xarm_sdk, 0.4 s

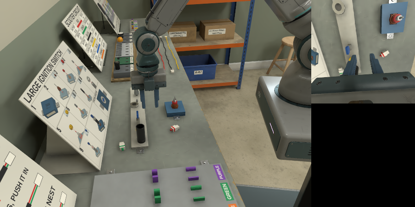R 551 47 97, 0 -1 -100, -97 -25 0, 33. Base. Camera 404 759 567, 15 -83 -54, -99 -15 -4
arm.set_servo_cartesian([551.3, 47.2, 97.4, 179.7, -0.3, -75.8])
arm.set_gripper_position(254)
base.move(0.0, 0.0, 0.0)

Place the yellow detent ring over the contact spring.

arm.set_servo_cartesian([584.1, 96.7, 56.9, 179.9, -0.2, -75.8])
